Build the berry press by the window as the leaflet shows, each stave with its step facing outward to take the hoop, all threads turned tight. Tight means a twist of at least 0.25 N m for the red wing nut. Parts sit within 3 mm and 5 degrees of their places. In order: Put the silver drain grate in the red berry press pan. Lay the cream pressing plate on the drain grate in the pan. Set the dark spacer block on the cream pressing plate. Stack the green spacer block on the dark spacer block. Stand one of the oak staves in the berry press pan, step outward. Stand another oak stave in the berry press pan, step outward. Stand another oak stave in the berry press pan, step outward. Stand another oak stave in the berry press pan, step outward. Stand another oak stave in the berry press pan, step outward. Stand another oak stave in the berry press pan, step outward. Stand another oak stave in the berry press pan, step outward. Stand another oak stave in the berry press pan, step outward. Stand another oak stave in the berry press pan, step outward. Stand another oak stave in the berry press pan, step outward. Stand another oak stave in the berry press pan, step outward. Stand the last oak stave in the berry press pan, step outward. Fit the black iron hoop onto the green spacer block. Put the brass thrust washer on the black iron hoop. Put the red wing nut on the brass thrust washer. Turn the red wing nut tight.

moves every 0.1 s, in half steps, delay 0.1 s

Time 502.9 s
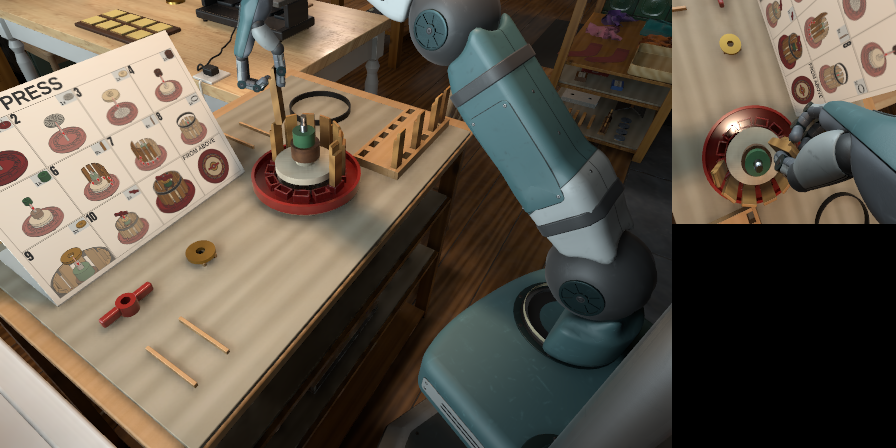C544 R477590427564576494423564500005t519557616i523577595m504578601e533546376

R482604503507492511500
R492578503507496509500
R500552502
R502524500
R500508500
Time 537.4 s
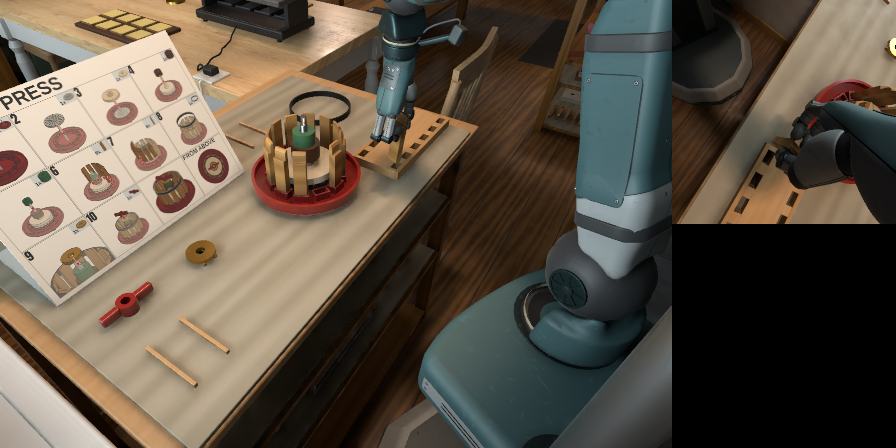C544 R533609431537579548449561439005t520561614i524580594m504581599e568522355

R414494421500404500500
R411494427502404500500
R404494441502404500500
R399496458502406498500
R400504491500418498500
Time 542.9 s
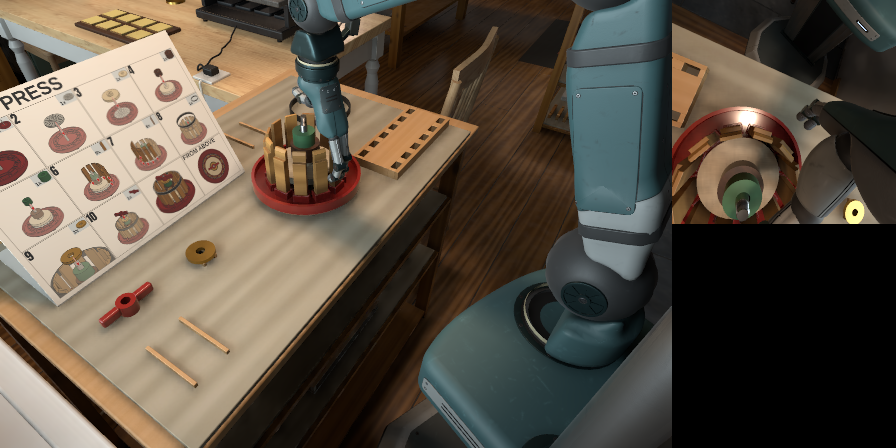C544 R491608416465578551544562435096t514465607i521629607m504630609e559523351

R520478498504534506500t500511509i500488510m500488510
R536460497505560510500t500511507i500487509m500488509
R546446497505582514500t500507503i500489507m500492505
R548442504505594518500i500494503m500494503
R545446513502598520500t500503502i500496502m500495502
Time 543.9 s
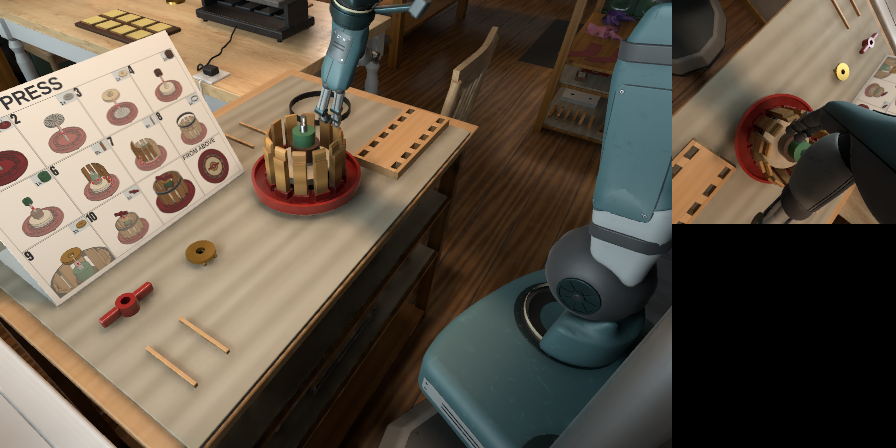C544 R508589425525575561437561451096t515484621i521607623m504609623e570520345

R497500600498594532500t500498500i500505499m500503500
R492512608497592534500t500498500m500502500
R488526613497588534500
R482540613498576532500
R476554609498566530500
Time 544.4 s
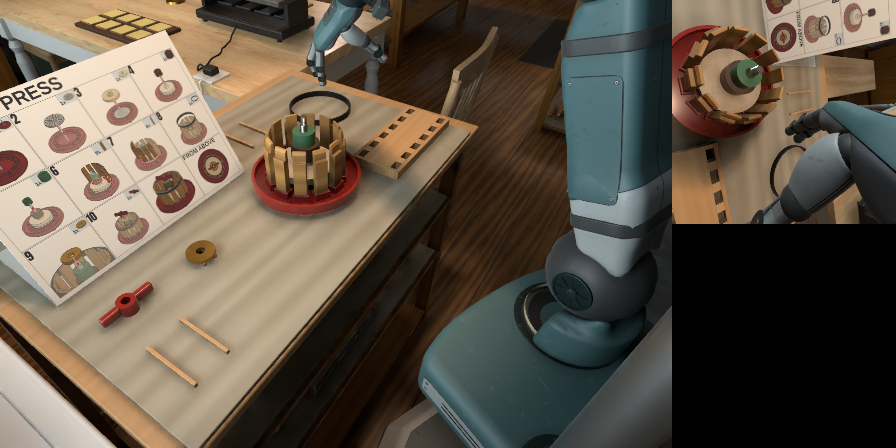C544 R507593453540589524409534525096t515485622i521609623m504609624e560527365

R472564602500554526500
R471570598500546524500
R469572596500544524500
R469574596498542524500
R469574596498542524500
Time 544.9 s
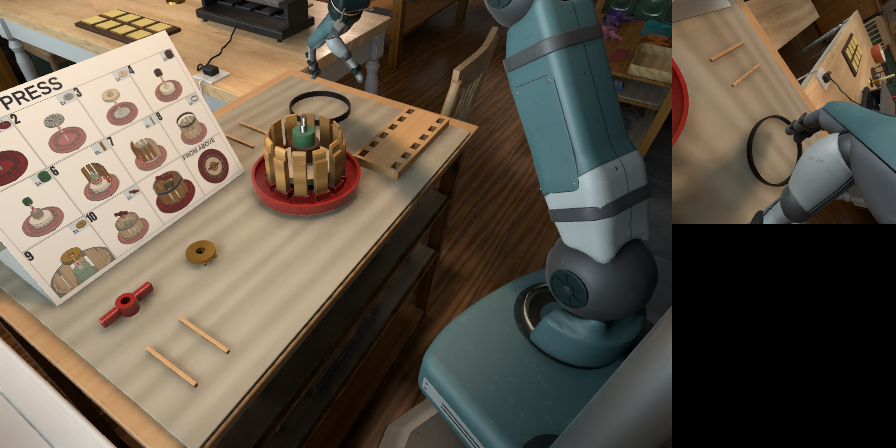C544 R499610478525597505426516565096t515485622i521609623m504609624e551542386

R469574594498542526500
R469570592500540526500
R472568584498536524500
R480558559499526518500
R489544533501514510500
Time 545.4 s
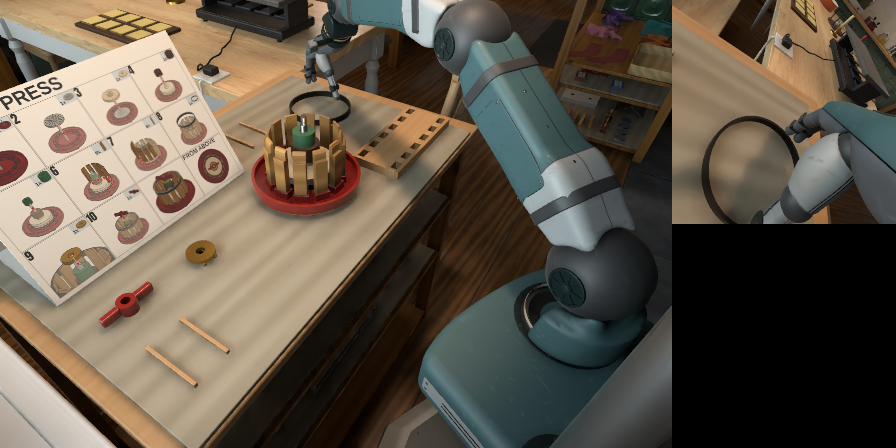C544 R490628501505600496451506587096t515485622i521609623m504609624e545566402

R495522514
R498510504
hold
R500500498500500500500
hold
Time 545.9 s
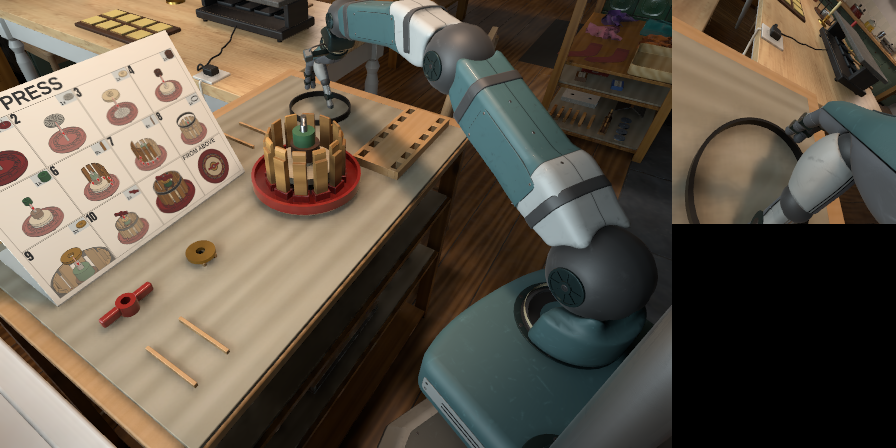C544 R489632504502600497454503589096t515485622i521609623m504609624e545568403

R500510500
R500520500
R500528498
R500530498
R500526498
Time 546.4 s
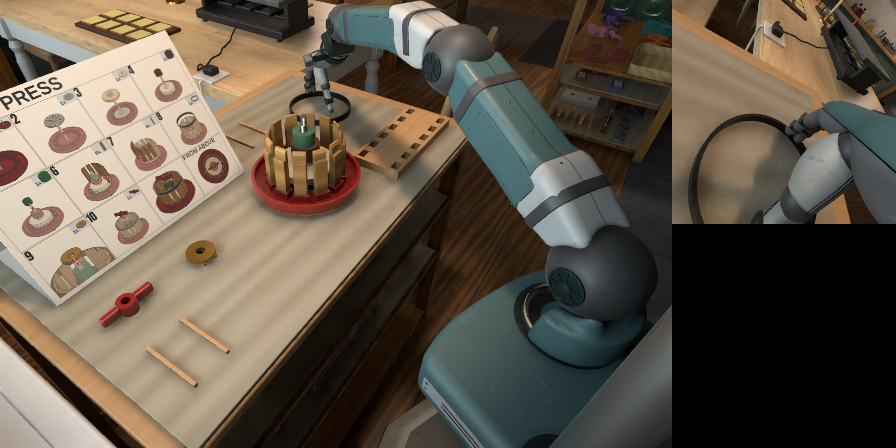C544 R489636504502600497455504589096t515485622i521609623m504609624e545569404

R500520500
R500510500
hold
hold
Rt500492496i500512492m500513492
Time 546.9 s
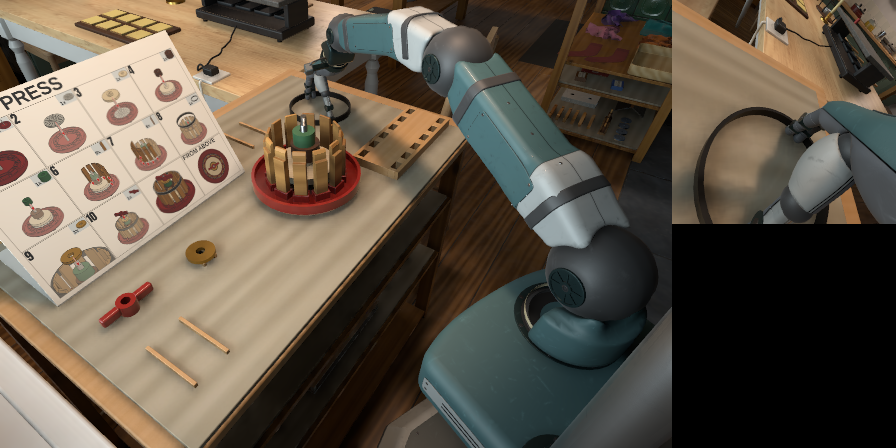C544 R489639504501600498454503589096t515485622i521609623m504609624e545570404

Rt501487492i500513491m500515490
Rt504488493m500514490
Rt501488492m500514491
R500500500t497485491i500505497m500514492
Rt497482489i500505497m500515493
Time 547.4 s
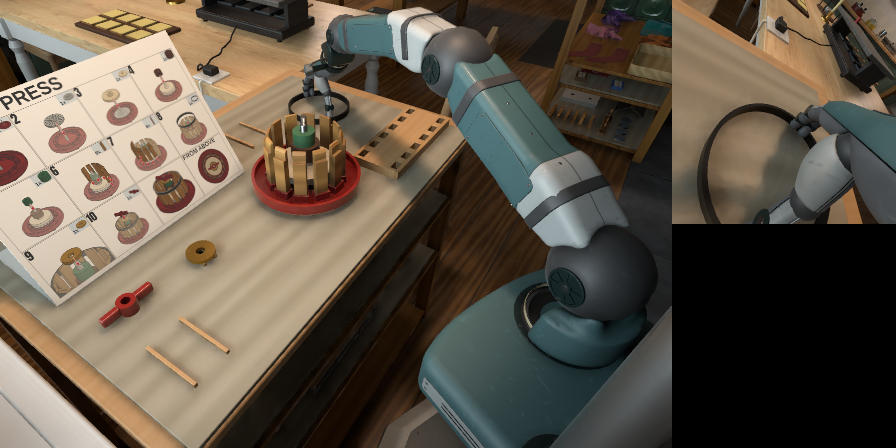C544 R489640504502600497454503589096t515485620i521618616m505616615e545570404

Ri500504498m499513495
Rt502488494i500501499m499508498
Rt502492497i500499501m499505500
Rt502493497
hold
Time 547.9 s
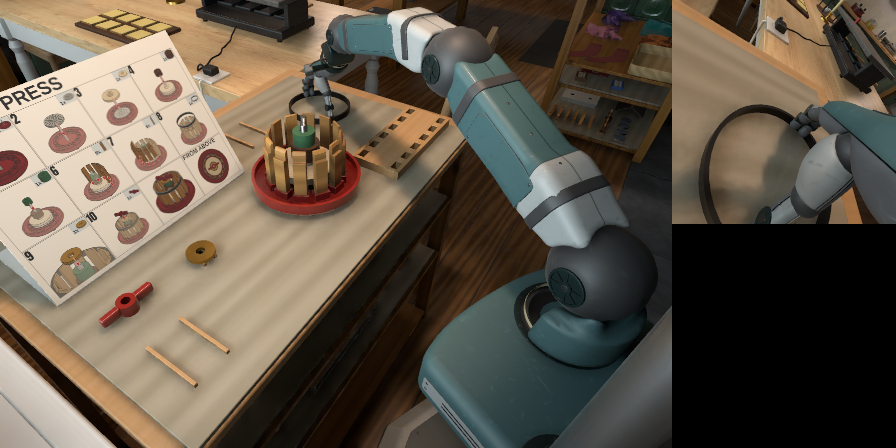C544 R489640504501600498454503589096t515484620i521617616m504617616e545570404

Rt501495497m500502501
Rt500493497i500501499m500503500
Rt500492496i500502499
Rt500491496i500503498m500504499
Rt501491496
Rt501490496
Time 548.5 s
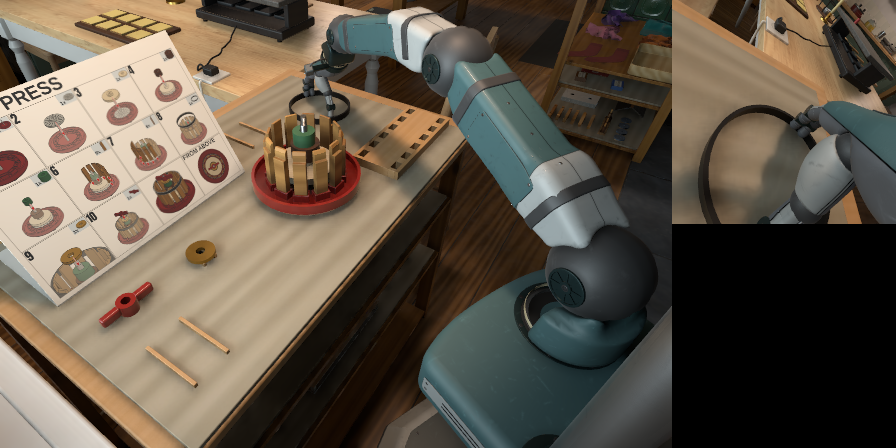C544 R489640504501600498454503589096t515483619i521617616m505616617e545570404

Ri500503499
R500496500
R500482500
R498472500t500490495
R498464498m500506498
R500472500i500504498
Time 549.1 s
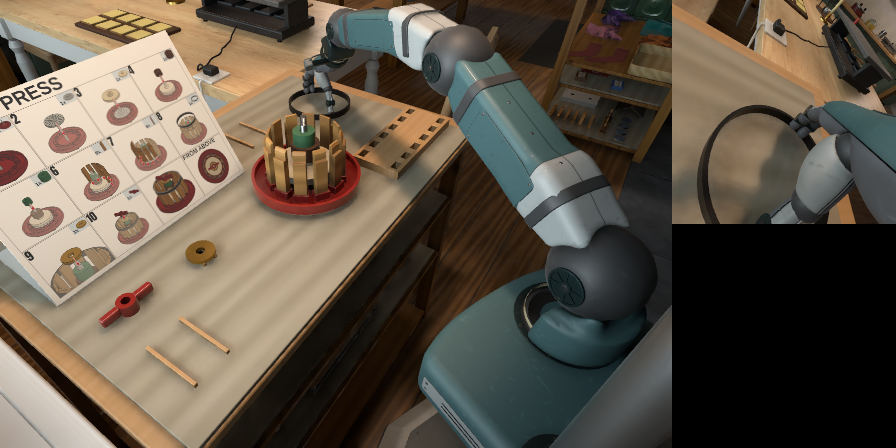C544 R489635504502600497454503589096t515483619i521617617m505615617e545569403

R500484500
hold
hold
hold
R503486492
R505472484
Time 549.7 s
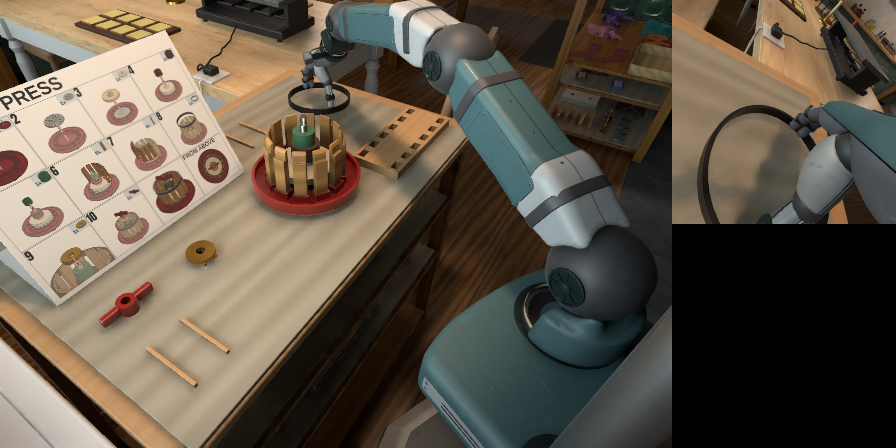C544 R489634504502600497454504589096t515483619i521617617m505615617e545568403

R506456470500498500500
R509446459500496500500
R510438447502496500500
R512434441500496500500
R513430439500496498500
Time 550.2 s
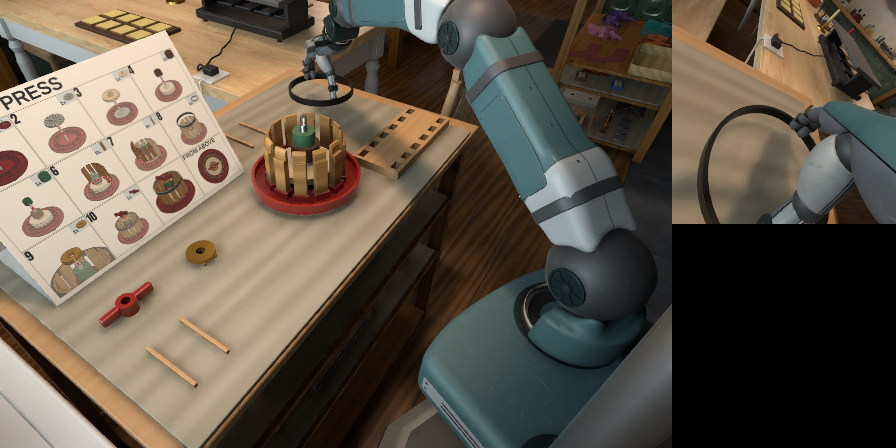C544 R491621494502600498453502588096t515483619i521617617m505615617e549550393

R513430439500496498500
R513430437500496498500
R513432435500496498500
R511436431500494498500
R508442426500494500500
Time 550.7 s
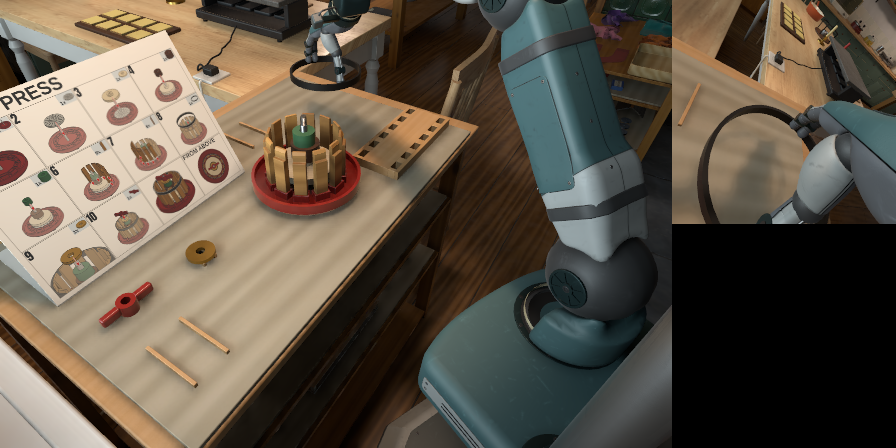C544 R495603477502600499449502586096t515483619i521617617m505615617e555534377

R504452422500494500500
R504462418498492500500
R500474414498490500500
R497482410500490500500
R493492407500490500500
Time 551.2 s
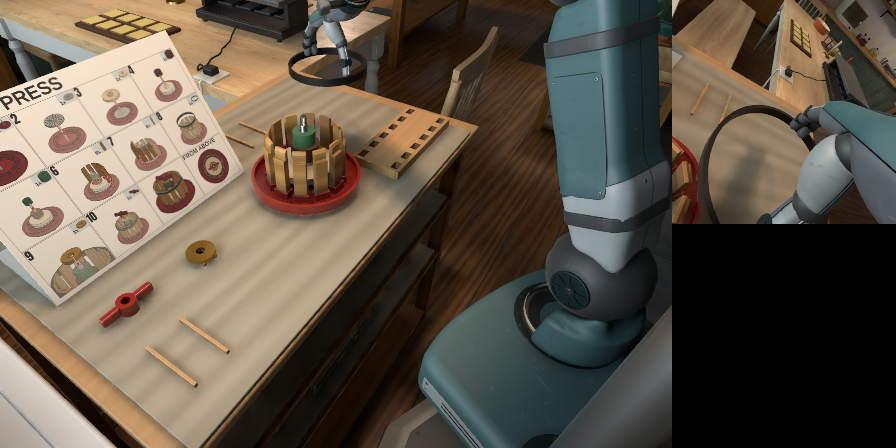C544 R496593456503600500443502582096t515483619i521617617m505615617e563524360

R487500407498488500500
R475510412498488502500
R464518419498486502500
R461526433500488502500
R466534447500490502500
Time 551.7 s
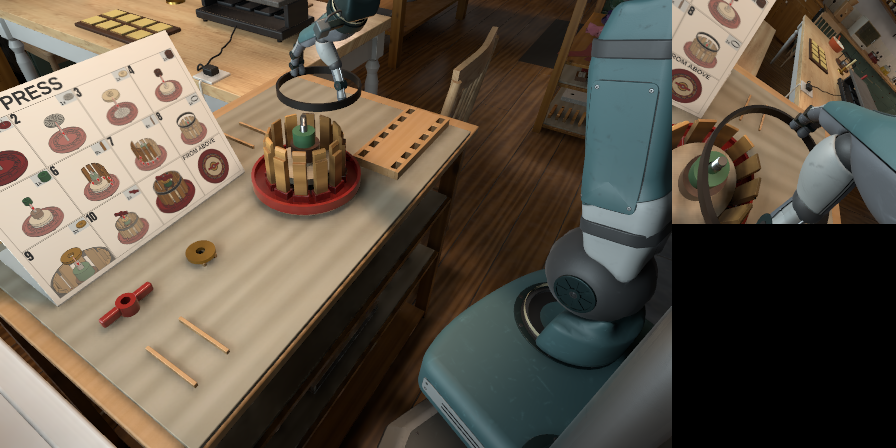C544 R491596433502600500434501575096t515483619i521617617m505615617e567521349

R473538464498492502500
R480540476
R489536489
R496530496500498500500
R498518498
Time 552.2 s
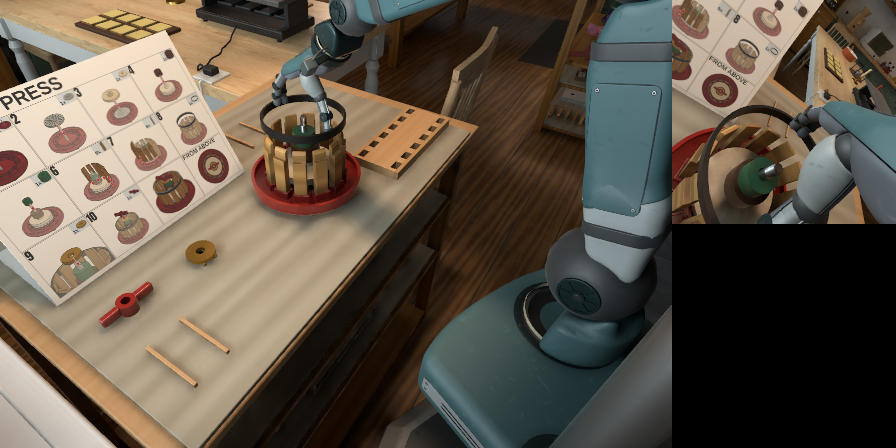C544 R486605427501600499431501572096t515483619i521617617m505616617e565521349

hold
hold
hold
R502502498
R502508498502498500500
R502510498
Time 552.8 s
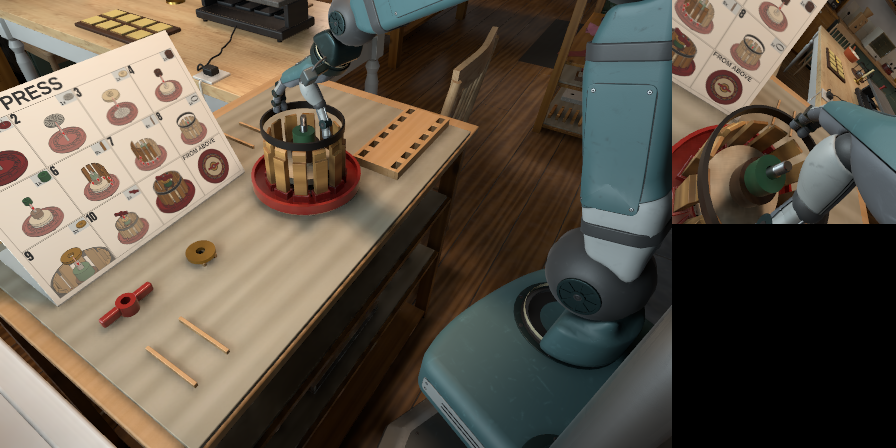C544 R486608426501600500430501571096t515483619i521617617m505616617e565521350

R500510500
R500506500
hold
hold
hold
Rt501500500i500495503m500502500
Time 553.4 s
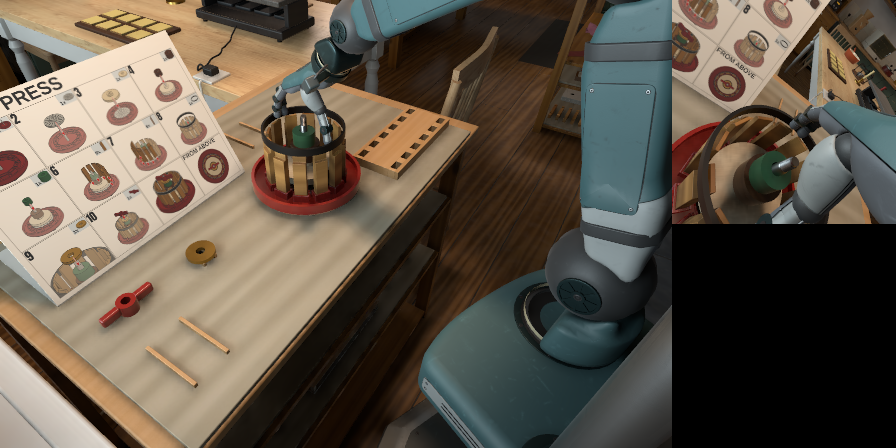C544 R486610426501600500429500571096t515483619i521617617m505616617e564521350

Rt501512504i500487506m500497502
Rt502525506i500479507m500493503
Rt501529505i500479505m500490503
Rt501524502i500484503m500491502
Rt499478495i500514497m499503502
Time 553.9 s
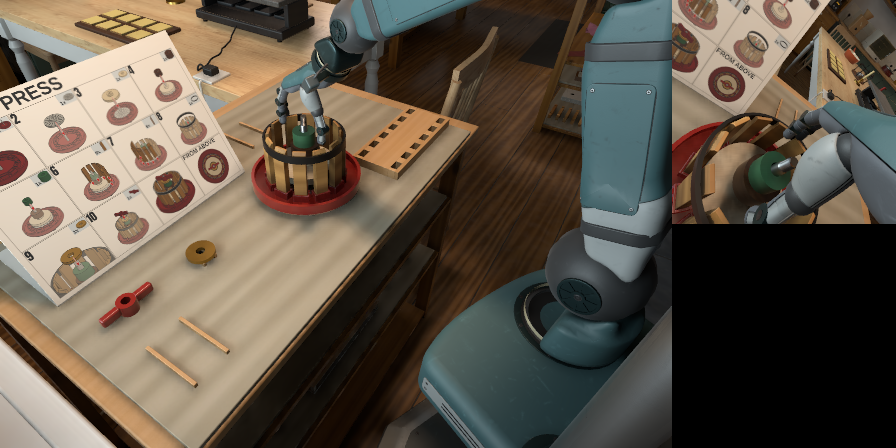C544 R486610426501600501430500571079t516508625i521595624m505608620e564521350

hold
Rt499473495
hold
hold
R500482500t500502501i500499501m500497502
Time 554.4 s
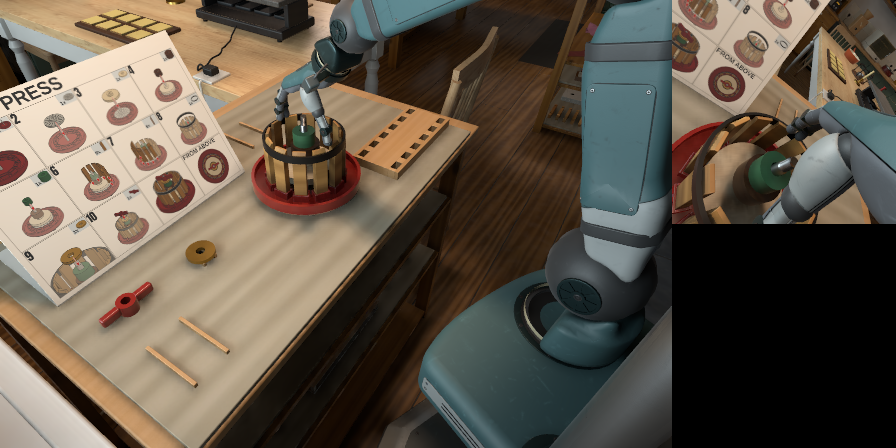C544 R486610426501600501430500571096t515483620i521611621m504612622e564521350

R496464496500498500500t500504502i500497502m500496502
R476462470500492500500t500503502
R454474444500486500500t500507502i500496501
R435492425500480500500t500501501i500499501
R428510414500478500500t500507502i500496502m500497501
